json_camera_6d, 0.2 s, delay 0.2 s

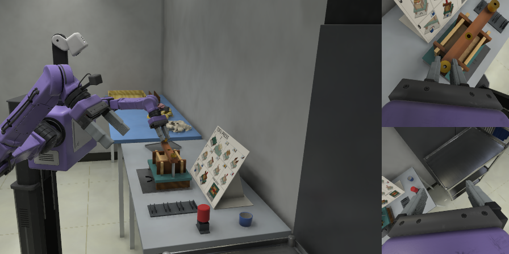R -199 23 919, 71 70 6, -21 30 -93, 94. L -136 59 1828, 40 90 -18, -71 17 -69, 26. Base. Camera 1526, 3 -96 -27
{"right": {"position": [-0.199, 0.023, 0.919], "rotation": [0.671, -0.646, -0.363, -0.214, 0.300, -0.929], "gripper": 0.094}, "left": {"position": [-0.136, 0.059, 1.828], "rotation": [0.586, -0.402, -0.704, -0.708, 0.170, -0.686], "gripper": 0.026}, "base": [0.000, 0.000, 0.000]}

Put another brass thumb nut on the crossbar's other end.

{"right": {"position": [-0.199, 0.023, 0.919], "rotation": [0.671, -0.646, -0.364, -0.215, 0.300, -0.929], "gripper": 0.094}, "left": {"position": [-0.136, 0.063, 1.829], "rotation": [0.585, -0.402, -0.704, -0.708, 0.171, -0.686], "gripper": 0.015}, "base": [0.000, 0.000, 0.000]}
